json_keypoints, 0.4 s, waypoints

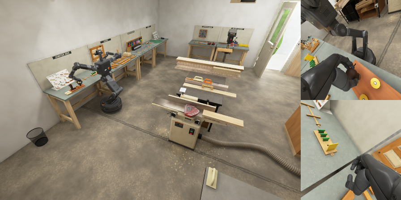R 339 -430 1067, 0 0 -100, 88 48 0, 6, tips 18 32 106, 18 62 108, 6 43 74, -10 40 66, -22 39 59. L 225 480 942, 0 1 -100, 51 86 0, 32, tips 18 -22 124, 25 -67 125, 6 -70 125, -10 -42 56, -22 -41 51. Base. Camera -2077 2028 2289, 35 -72 -59, -90 -43 -1
{"right": {"points": [339.3, -430.5, 1186.8, 327.7, -436.2, 1066.8, 350.7, -423.7, 1066.8], "thumb": [17.6, 31.8, 106.2], "index": [18.3, 62.5, 107.8], "middle": [6.4, 43.3, 74.1], "ring": [-9.7, 40.3, 66.0], "little": [-21.6, 38.9, 59.4]}, "left": {"points": [225.0, 479.2, 1061.8, 237.8, 502.4, 942.0, 211.6, 457.7, 941.7], "thumb": [17.8, -21.7, 124.4], "index": [24.6, -66.8, 124.9], "middle": [6.1, -70.4, 125.2], "ring": [-10.2, -42.1, 56.2], "little": [-21.6, -41.1, 51.5]}, "base": [0.0, 0.0, 0.000]}

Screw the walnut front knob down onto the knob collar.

{"right": {"points": [340.1, -431.7, 1186.2, 328.4, -437.1, 1066.2, 351.3, -424.7, 1066.3], "thumb": [17.6, 30.9, 106.3], "index": [18.3, 62.4, 107.8], "middle": [6.4, 43.4, 74.3], "ring": [-9.8, 40.4, 65.7], "little": [-21.5, 39.0, 59.5]}, "left": {"points": [228.3, 477.0, 1061.2, 248.0, 494.6, 941.1, 207.3, 459.7, 941.3], "thumb": [17.9, -20.6, 124.4], "index": [24.7, -67.9, 124.9], "middle": [6.2, -71.4, 125.2], "ring": [-10.5, -42.1, 55.8], "little": [-21.8, -40.6, 52.0]}, "base": [0.0, -0.1, -0.001]}
